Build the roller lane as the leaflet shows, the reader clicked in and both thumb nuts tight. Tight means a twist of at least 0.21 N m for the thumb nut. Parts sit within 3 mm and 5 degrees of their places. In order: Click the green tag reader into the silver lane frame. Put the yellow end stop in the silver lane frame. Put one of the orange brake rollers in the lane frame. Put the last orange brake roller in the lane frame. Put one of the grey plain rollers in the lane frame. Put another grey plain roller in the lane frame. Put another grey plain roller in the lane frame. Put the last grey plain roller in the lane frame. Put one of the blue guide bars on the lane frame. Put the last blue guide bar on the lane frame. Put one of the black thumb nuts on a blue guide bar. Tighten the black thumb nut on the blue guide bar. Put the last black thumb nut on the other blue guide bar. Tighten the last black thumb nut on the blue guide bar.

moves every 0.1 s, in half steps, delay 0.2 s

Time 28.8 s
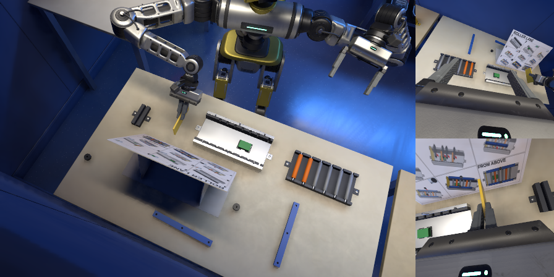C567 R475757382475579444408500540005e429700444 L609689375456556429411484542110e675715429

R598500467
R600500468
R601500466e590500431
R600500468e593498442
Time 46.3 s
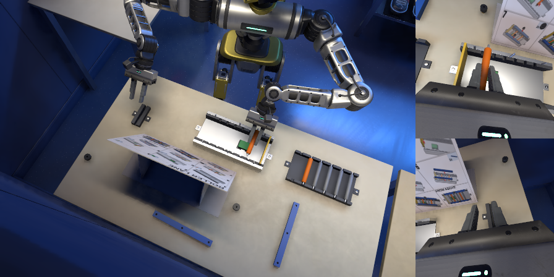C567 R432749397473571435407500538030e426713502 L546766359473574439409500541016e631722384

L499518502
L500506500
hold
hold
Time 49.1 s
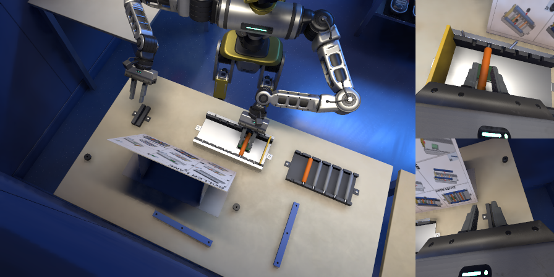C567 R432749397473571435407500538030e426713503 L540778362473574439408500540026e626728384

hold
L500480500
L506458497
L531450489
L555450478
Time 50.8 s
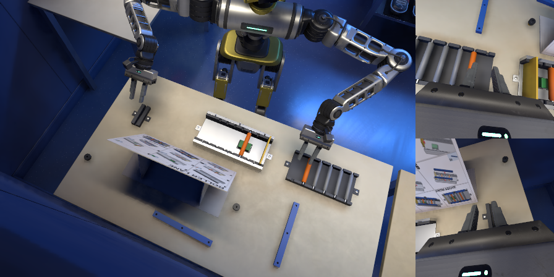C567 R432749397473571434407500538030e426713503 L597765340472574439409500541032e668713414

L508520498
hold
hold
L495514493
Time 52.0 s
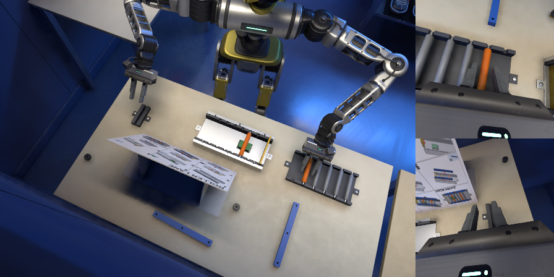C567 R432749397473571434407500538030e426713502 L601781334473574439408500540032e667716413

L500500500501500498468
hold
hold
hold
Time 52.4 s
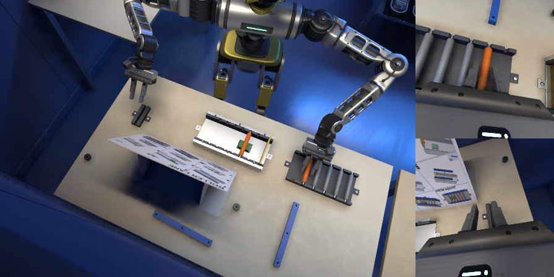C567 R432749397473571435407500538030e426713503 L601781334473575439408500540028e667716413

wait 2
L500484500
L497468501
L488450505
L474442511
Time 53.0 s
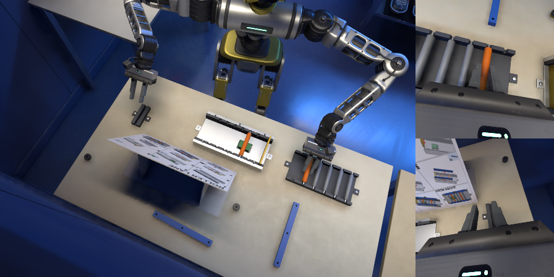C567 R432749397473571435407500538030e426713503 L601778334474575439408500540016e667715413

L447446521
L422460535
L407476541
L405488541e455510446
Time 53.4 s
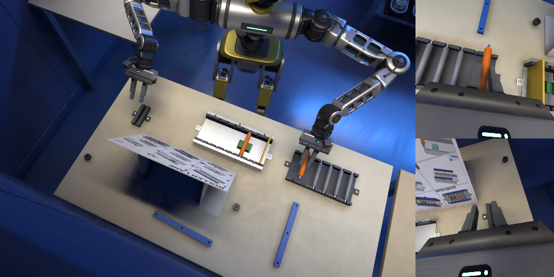C567 R432749397473571435407500538030e426713503 L592767338474575439408500540016e667713412

L404498543e444510440
L402500542e436514438
L402500542e424516438
L404498543
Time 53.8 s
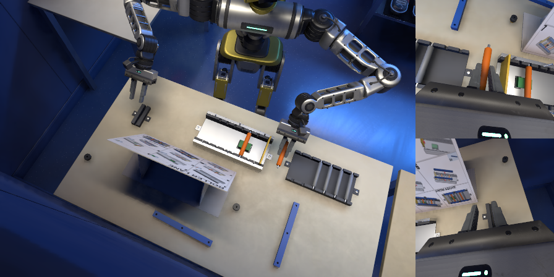C567 R432749397473571435407500538030e426712502 L571765348474575439408500540016e657715400

L403500545
L404502543
L402500542e394514460
L404500543e389510469
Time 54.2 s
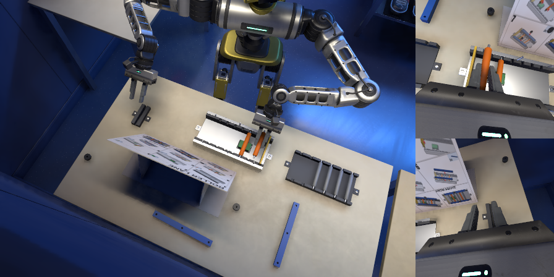C567 R432749397473571435407500538030e426713502 L549765358474575439408500540016e638720387

L404502543e391512479
L406510542e394516490
L421522537
L440534526
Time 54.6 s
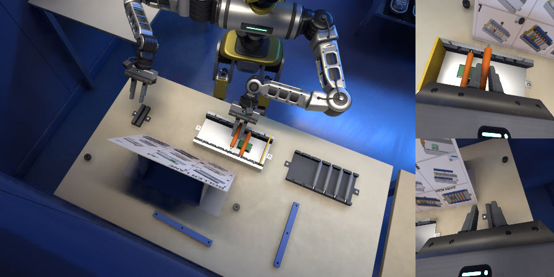C567 R432749397473571435407500538030e426713502 L527765367474575439408500540016e614723380

L467538514
L490534506
L499520502
hold
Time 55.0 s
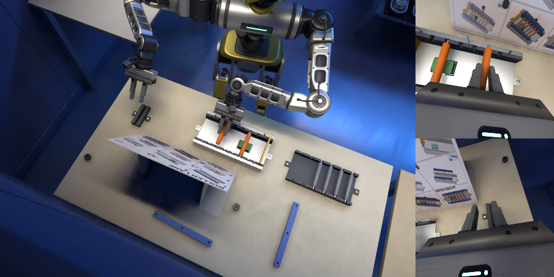C567 R432749397473571435407500538030e426713502 L517773372474575439408501540016e599728381

hold
hold
L503500499
hold
L500504500
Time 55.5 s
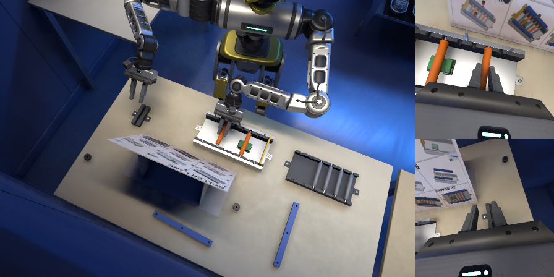C567 R432749397473571435407500538030e426713503 L517774372474575439408500540016e599729382

L500508500
L500510500
L500510500
L500512500
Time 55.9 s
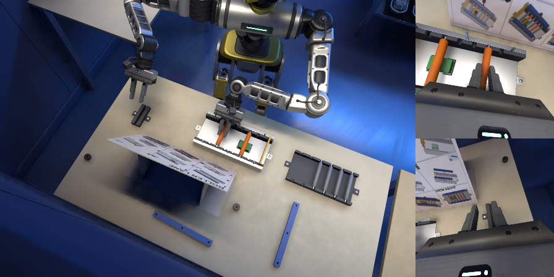C567 R432749397473571435407500538030e426713503 L517775372474575439408500540016e599730382

L500512500
L500510500499500502500
L500506500
hold
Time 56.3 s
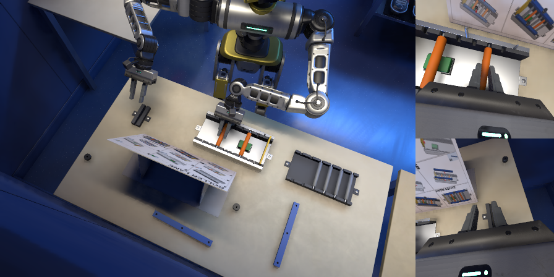C567 R432749397473571435407500538030e426713503 L517778372474575439408500540016e599731382

hold
L500500500
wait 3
L500500500500500500514
L500502500500500500510
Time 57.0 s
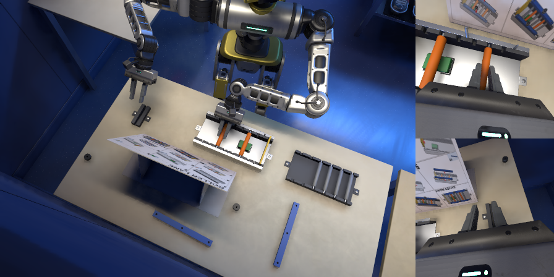C567 R432749397473571435407500538030e426713503 L517778372473574439408500540016e600731382

L500504500
hold
hold
hold
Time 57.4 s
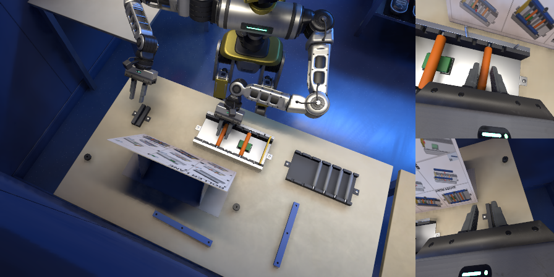C567 R432749397473571435407500538030e426713503 L517779372473575439408500540026e600732382

L502478501
L505458498
L527446488
L555446478
L577458467
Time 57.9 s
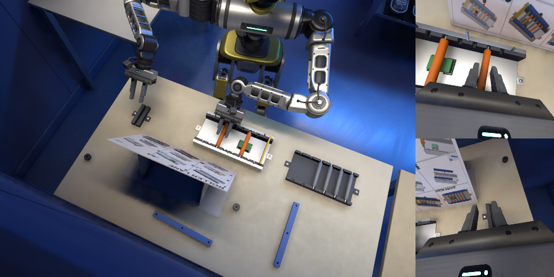C567 R432749397473571435407500538030e426713503 L517775372473574439408500540026e600730382

L591478463
L596492461e607478517
L597498460e608478527
L597500460e605482537
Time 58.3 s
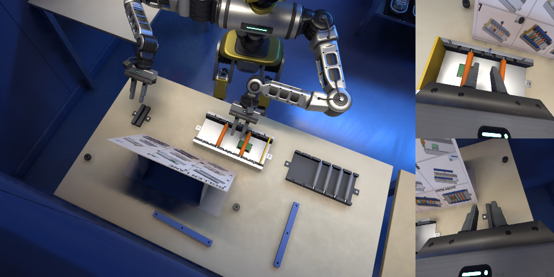C567 R432749397473571434407500538030e426713503 L533765365473574439408500540026e618724381

L597500460e602484547
L599500461e596480554
L599500461
L597500460
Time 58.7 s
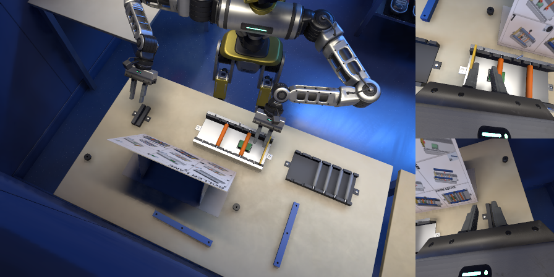C567 R432749397473571434407500538030e426713503 L555765356473574439408500540026e642719389

L597500460
L599500461
L599500461500500500503
L597500460
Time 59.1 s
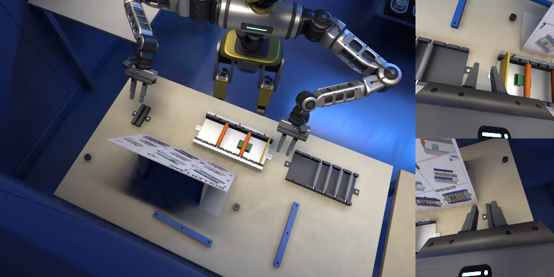C567 R432749397473571434407500538030e426713503 L577765347473574439408500540026e660715403

L596502461
L594504462
L585510465
L555522478
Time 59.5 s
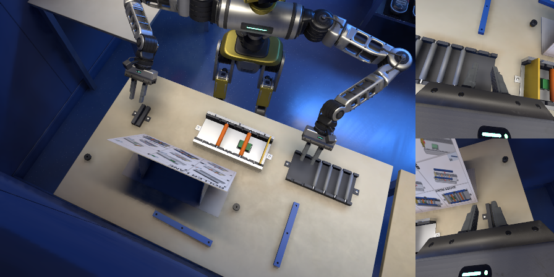C567 R432749397473571434407500538030e426713503 L599765339473574439408500540029e669712416

L525530491
L508520498
hold
L500502500
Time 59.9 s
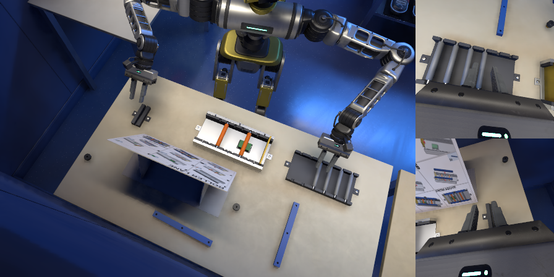C567 R432749397473571434407500538030e426713503 L612769333473574439409500540029e672712421

hold
L498502499
L495512493
L492526486e489502478
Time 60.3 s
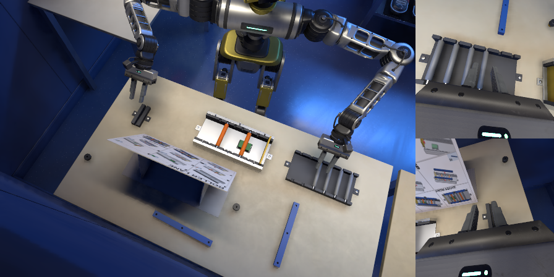C567 R432749397473571435407500538030e426713503 L612770333473574439408500540029e672712421

L492538486
L495540488498500499500
L497536496
L500522500
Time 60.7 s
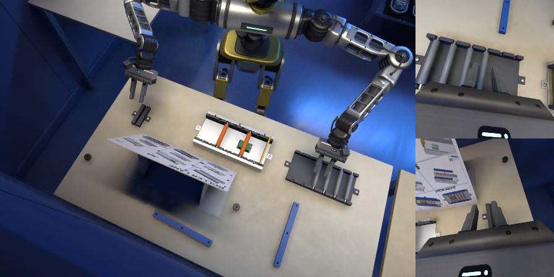C567 R432749397473571434407500538030e426713503 L611774331473574439408500540029e670713417

L500512500
hold
hold
L502500501500500500471
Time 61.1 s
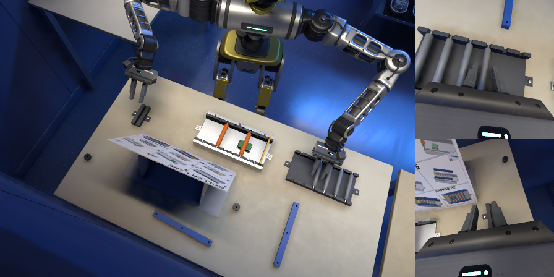C567 R432749397473571435407500538030e426713503 L610781330473574438408500540029e669715416

hold
hold
hold
hold
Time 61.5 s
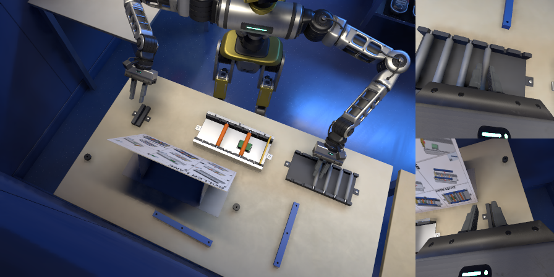C567 R432749397473571435407500538030e426713503 L610781330473574438408500540014e669715416

hold
L500484500
L497468501
L488450505
L474440511
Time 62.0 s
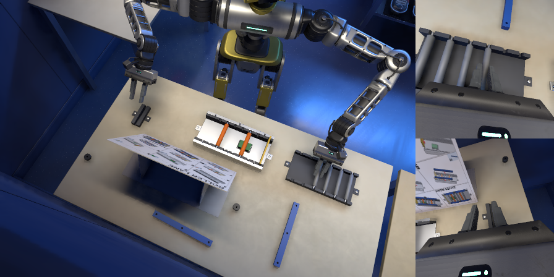C567 R432749397473571435407500538030e426713503 L610780330473574439409500540014e669714416

L446446523
L422460535
L408476539
L405490541e469506453
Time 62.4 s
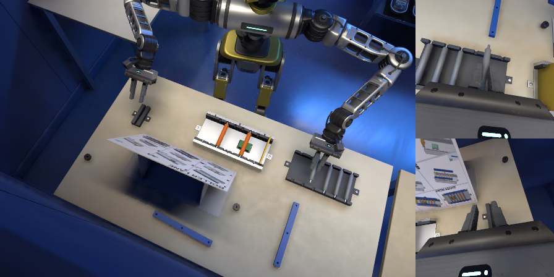C567 R432749397473571435407500538030e426713503 L601767334473574439408500540014e669712416

L402498542e461508447
L402500542e450514441
L404500543e444514440
L404500543
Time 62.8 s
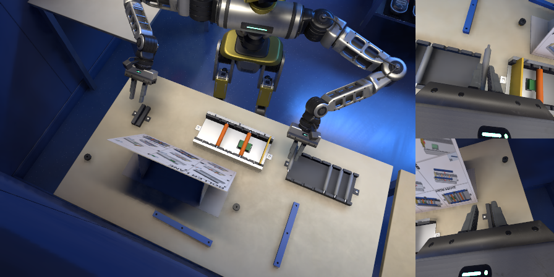C567 R432749397473571435407500538030e426712503 L580765344473574438408500540014e662714406

L404502543
L406510542
L422524535
L440536526e437526473
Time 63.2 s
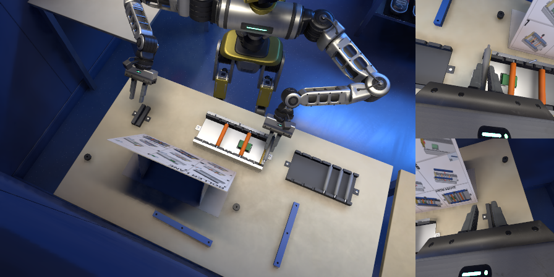C567 R432749397473571435407500538030e426713502 L559765353473574438408500540014e647718393

L467538514
L490532506
L499520502
hold
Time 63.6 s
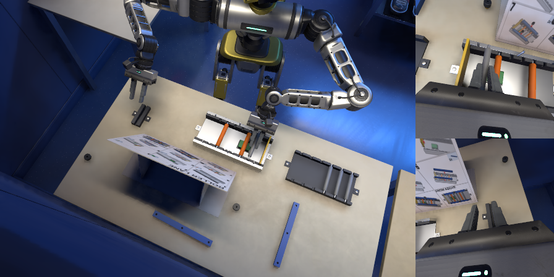C567 R432749397473571435407500538030e426713502 L548772358473574438408501540014e634724386

hold
L502500501
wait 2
L501502498
L501506498
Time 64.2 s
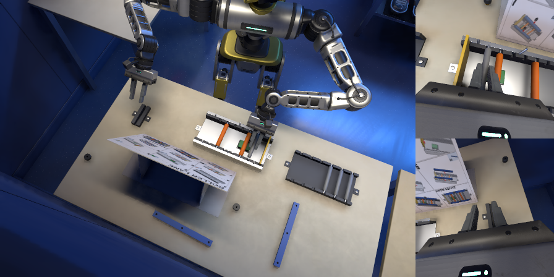C567 R432749397473571434407500538030e426713503 L548774358473574439408500540014e634726387

L502508501497500501500
L500508500
L500510500500500500500
L500512500
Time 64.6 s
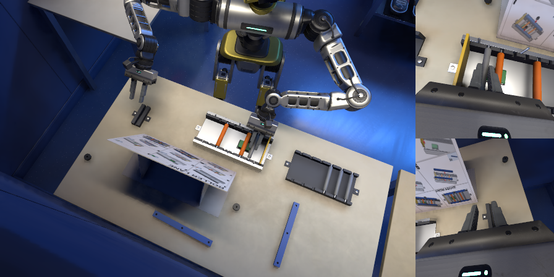C567 R432749397473571435407500538030e426713503 L548776358473573438409500540014e634726387

L500512500
L500510500
L500506500
L500506500
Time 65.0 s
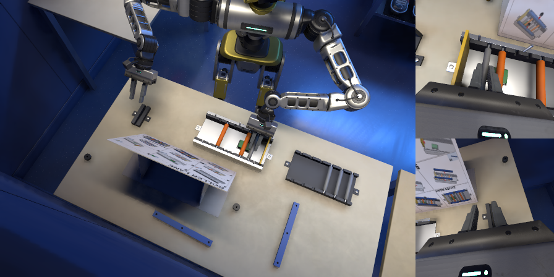C567 R432749397473571435407500538030e426713503 L548778358473574438408500540014e634728387

hold
hold
L500500500
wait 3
L500502500500500500515
L500504500500500500509
hold
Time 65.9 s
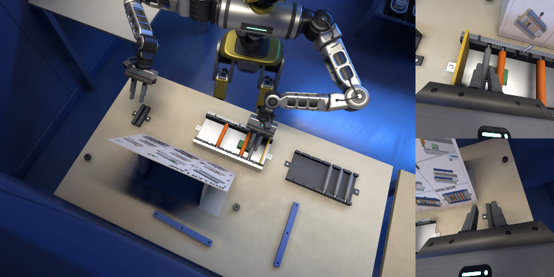C567 R432749397473571435407500538030e426713503 L548778358473574438409500540014e634728387

hold
hold
hold
L500482500
L503458499
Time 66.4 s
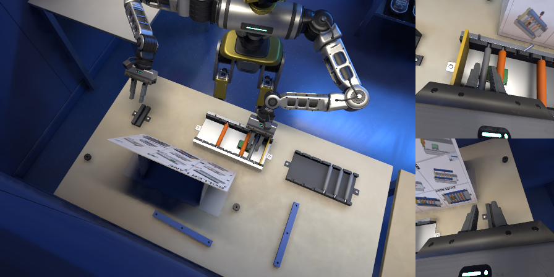C567 R432749397473571434407500538030e426713503 L548778358473574438409500540023e634728387

L512430495
L524416490
L547420480e550448516
L571436470500500500503e570454534
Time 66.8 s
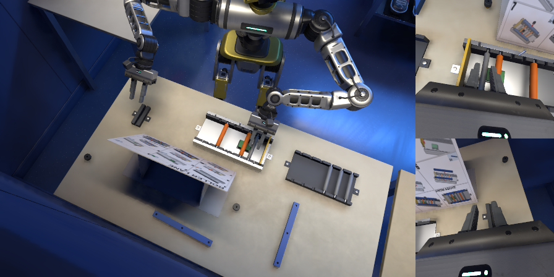C567 R432749397473571435407500538030e426713503 L549770358473574438408500540023e636724387

L587460466499500502500e583466552
L595482463497500501500
L599492461497500501500
L602498460497500501504
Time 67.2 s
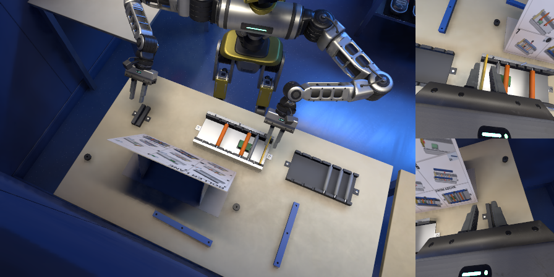C567 R432749397473571435407500538030e426713503 L564756352473573438409500540023e650714394

L602500460
L600500459
L600500459499500502500
L601502462497500501500
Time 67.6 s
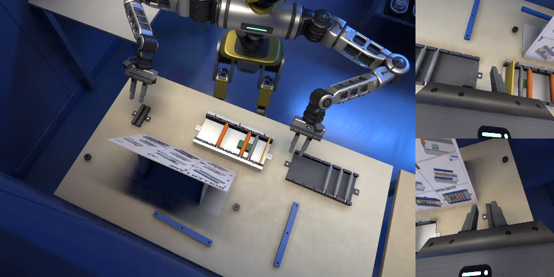C567 R432749397473571434407500538030e426713503 L586755343472572437409500540027e666712410

L601508462497500501503
L595518463
L578542470
L557564479
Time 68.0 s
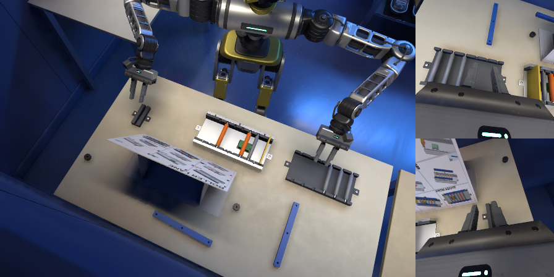C567 R432749397473571434407500538030e426713503 L606755335472571436409500541030e673710423

L532562488
L509548496
L500526500
hold
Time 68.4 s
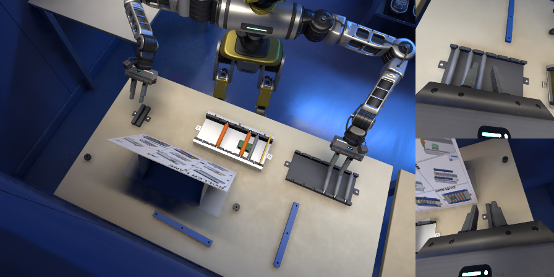C567 R432749397473571435407500538030e426713503 L621767329471571436409500541030e674711425

hold
L495512493
L491526484e490504476
L492538486
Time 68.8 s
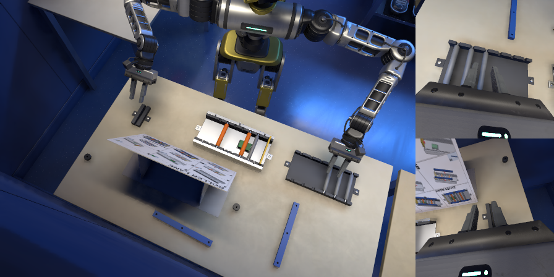C567 R432749397473571435407500538030e426713503 L622770329471571435409500541030e673712424

L494538490
L497534496
L498524499
L502512501
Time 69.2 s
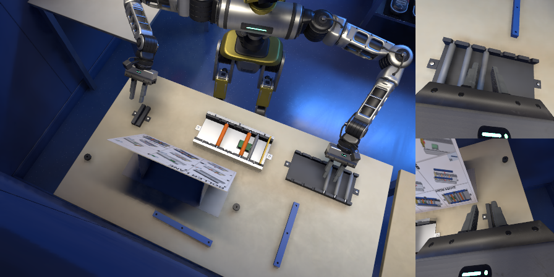C567 R432749397473571435407500538030e426713502 L620776326471571436409500541030e671714419

L500504500
hold
L500500500500500500470
hold
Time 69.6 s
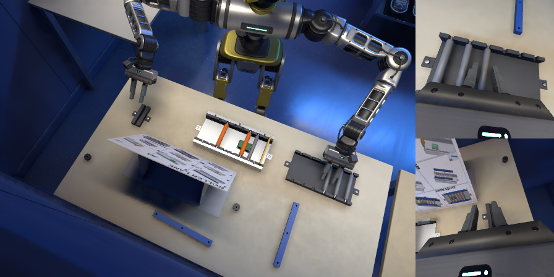C567 R432749397473571435407500538030e426713503 L620781326471571435409500541030e670715419

hold
hold
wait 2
L498484499
L497466501
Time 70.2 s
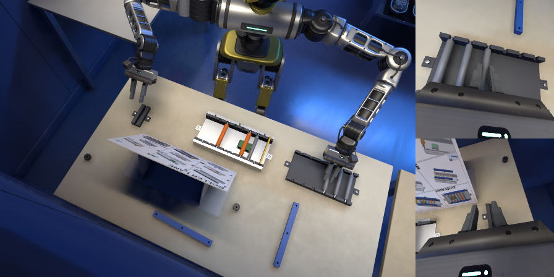C567 R432749397473571435407500538030e426713503 L620781326471571435409500540014e670715419

L487448507
L473440512
L444448524
L417460535
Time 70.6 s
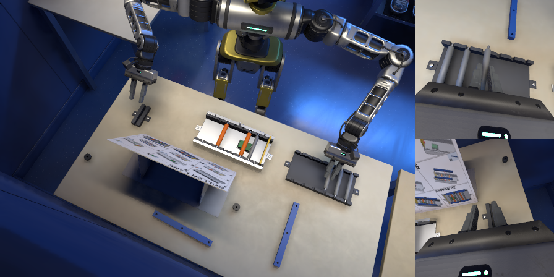C567 R432749397473571435407500538030e426713503 L618772327471571435409500540014e671713420

L405478541
L401492544e481508464
L401498544e470512454
L399500543e463512446
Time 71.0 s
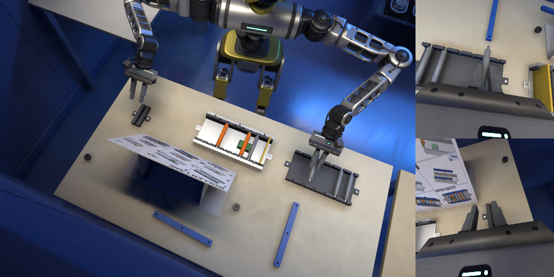C567 R432749397473571435407500538030e426713503 L599765335472571435409500540014e670713417

L401502544
L401500544
L400500546
L399498543
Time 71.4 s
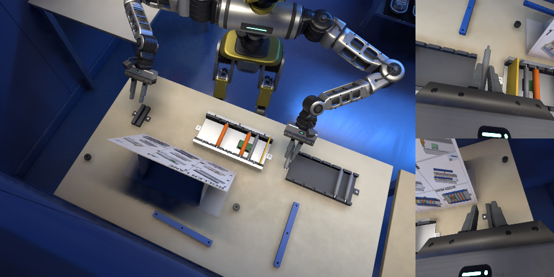C567 R432749397473571435407500538030e426713502 L577765345472571435409500540014e662716406

L401500544e413522439
L401502544e405522444
L401504544e397522451
L404508543e394524460
